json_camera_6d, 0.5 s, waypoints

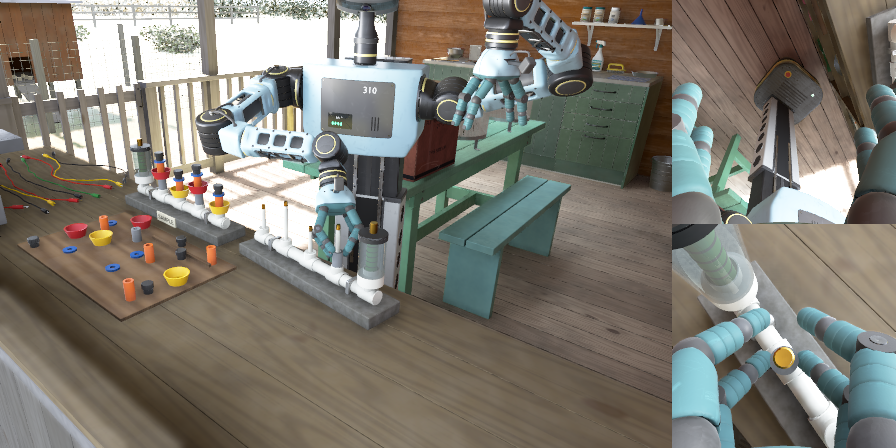R 6 50 1054, 8 96 -28, -99 4 -15, 18, tips 18 -17 131, 19 17 131, -19 17 131, -19 -17 131. L 306 -208 1020, -3 92 40, -93 13 -36, 112, tips 19 66 131, 19 -66 131, -19 -66 131, -19 66 131. Base. Camera 1465, 3 -92 -40
{"right": {"position": [0.006, 0.050, 1.054], "rotation": [0.130, -0.293, -0.947, -0.988, 0.039, -0.148], "gripper": 0.018, "thumb": [0.018, -0.017, 0.131], "index": [0.019, 0.017, 0.131], "middle": [-0.019, 0.017, 0.131], "ring": [-0.019, -0.017, 0.131]}, "left": {"position": [0.306, -0.208, 1.020], "rotation": [0.376, 0.380, -0.845, -0.926, 0.127, -0.355], "gripper": 0.112, "thumb": [0.019, 0.066, 0.131], "index": [0.019, -0.066, 0.131], "middle": [-0.019, -0.066, 0.131], "ring": [-0.019, 0.066, 0.131]}, "base": [0.000, 0.000, 0.000]}

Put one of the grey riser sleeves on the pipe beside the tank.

{"right": {"position": [0.006, 0.051, 1.054], "rotation": [0.130, -0.293, -0.947, -0.988, 0.039, -0.148], "gripper": 0.056, "thumb": [0.018, -0.036, 0.131], "index": [0.019, 0.036, 0.131], "middle": [-0.019, 0.037, 0.130], "ring": [-0.019, -0.037, 0.130]}, "left": {"position": [0.306, -0.208, 1.020], "rotation": [0.376, 0.380, -0.845, -0.926, 0.128, -0.355], "gripper": 0.112, "thumb": [0.019, 0.066, 0.131], "index": [0.019, -0.066, 0.131], "middle": [-0.019, -0.066, 0.131], "ring": [-0.019, 0.066, 0.131]}, "base": [0.000, 0.000, 0.000]}
